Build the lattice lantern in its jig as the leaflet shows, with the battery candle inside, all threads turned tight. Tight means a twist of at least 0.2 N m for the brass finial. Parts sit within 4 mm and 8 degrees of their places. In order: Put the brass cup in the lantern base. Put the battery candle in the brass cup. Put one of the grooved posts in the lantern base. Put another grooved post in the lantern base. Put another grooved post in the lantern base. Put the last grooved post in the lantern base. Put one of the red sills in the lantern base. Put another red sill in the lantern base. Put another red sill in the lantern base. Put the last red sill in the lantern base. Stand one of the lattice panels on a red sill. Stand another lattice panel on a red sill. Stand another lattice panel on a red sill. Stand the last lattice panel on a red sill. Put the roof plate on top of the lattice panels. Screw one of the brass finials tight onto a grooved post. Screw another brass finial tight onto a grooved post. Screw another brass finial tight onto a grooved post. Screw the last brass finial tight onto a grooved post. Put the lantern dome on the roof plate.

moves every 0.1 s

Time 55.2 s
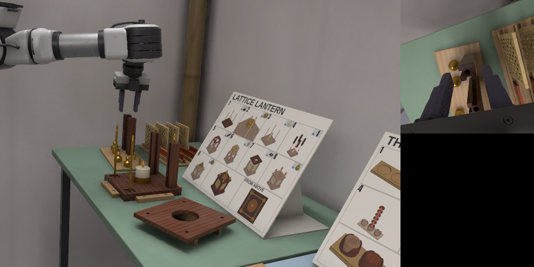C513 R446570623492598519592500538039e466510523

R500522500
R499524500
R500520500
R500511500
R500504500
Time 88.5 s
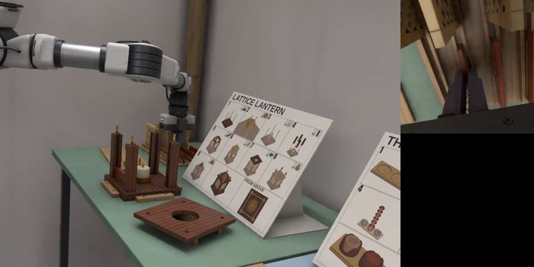C513 R489600610500600500587500549005e466522526

hold
hold
R500494500
R500484500
R500475492
R498469479
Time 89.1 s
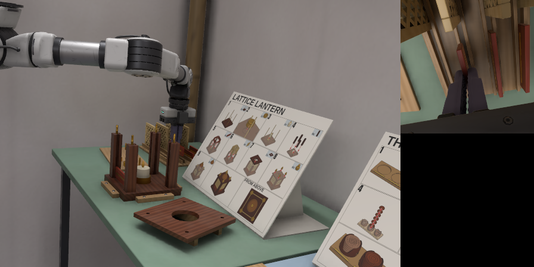C513 R489592608500600500587500549005e467519524

R496467468
R495466461
R494466458
R494467457
R495467457
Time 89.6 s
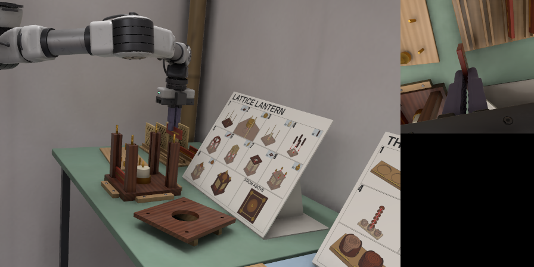C513 R486574586500600500587500549005e463507502

R495467457e483485458
R494467457
R494467457
R495466458500500500500
R495467458
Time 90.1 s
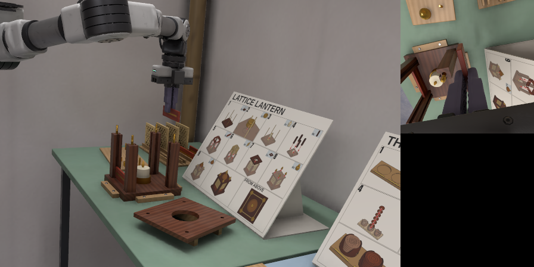C513 R484556562500600500587499549005e452498480

R495473456
R494485455
R495505464
R497530480
R499540493
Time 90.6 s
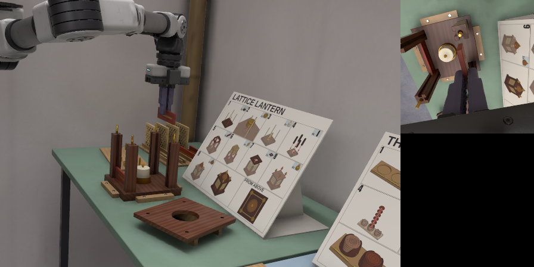C513 R481556545500600500587500549005e441498465

R500533499
R500519500
R500508500
R500502500
hold
hold
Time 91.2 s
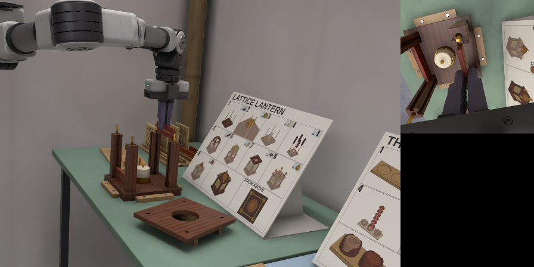C513 R482566544500600500587500549005e442503464

R500501500499500499500
R500503501
R499504501
R500505500
R500508500
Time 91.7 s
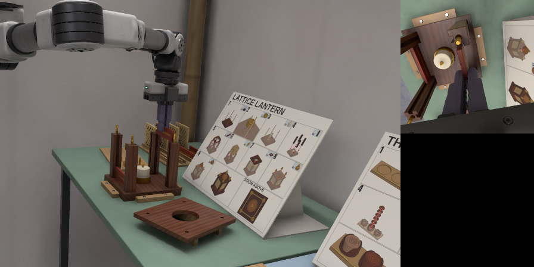C513 R481568545501600499587500549005e443503464

R500512500
R500519500
R500524500
R500529500
R500532500
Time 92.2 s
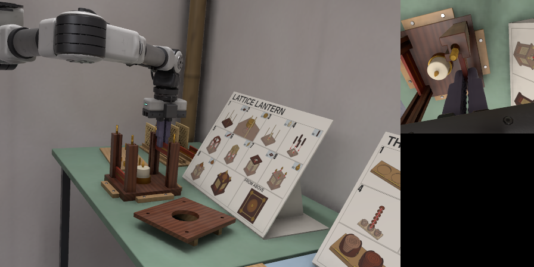C513 R481581545501600499587500549005e444509464

R500534500
R500533501
R500528500
R500523500
R500517500
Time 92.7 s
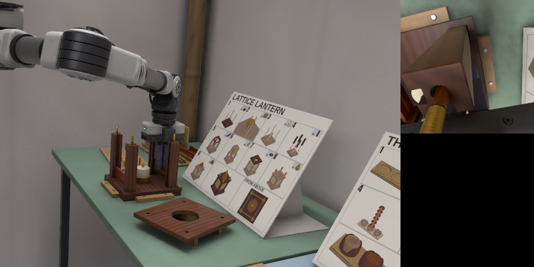C513 R482595544501600499587500549005e446517465

R500511500
R500505500
R500502500
hold
hold
R500500500
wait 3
R500500500500500500517
hold
hold
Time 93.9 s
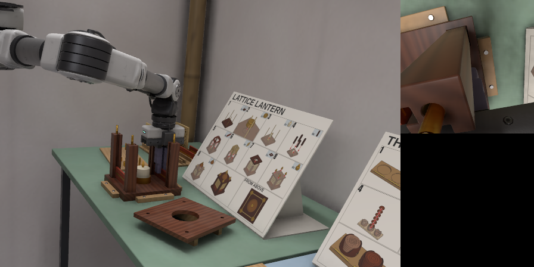C513 R482598545501600499587500549005e446518466

hold
hold
hold
R500496500
R500486500
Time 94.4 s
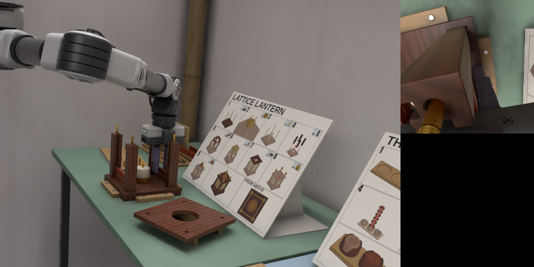C513 R482596545501600499587500549022e446518466

R500474500
R500463500
R500455500
R500450500
R502451505
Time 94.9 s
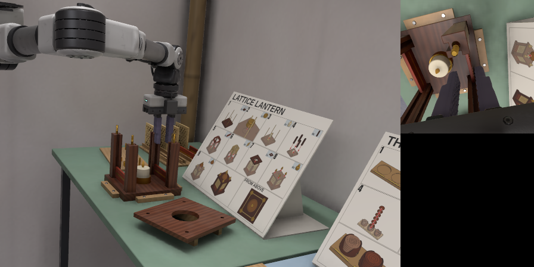C513 R482573545501600499587499549022e443506464

R505457518
R509470532
R511490543
R512507549
R513515550
